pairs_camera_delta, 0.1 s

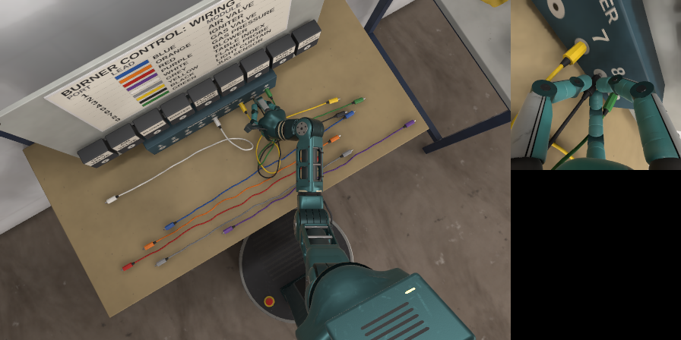R 9 -214 1264, -42 -66 63, 62 -71 -33, 10, tips 0 -15 151, 8 5 149, -13 8 152. Base. Camera 1281, 0 -13 -99

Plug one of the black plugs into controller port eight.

position x=-1 y=-3 z=+0 rotation rx=+1.2 ry=-0.7 rz=-0.3 grip=-10 thumb thumb_x=+0 thumb_y=+8 thumb_z=-4 index index_x=-4 index_y=-2 index_z=-2 middle middle_x=+9 middle_y=-9 middle_z=-6
